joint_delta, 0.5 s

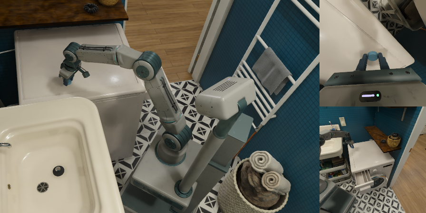R joints 11 31 16 81 -10 56 6, 677 -1 923, 22 1 -98, -1 100 1, 33. Torso joints 375. Camera 19 724 2016, 14 -60 -79, -89 -43 17

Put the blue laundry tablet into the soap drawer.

R597379462681547450499497
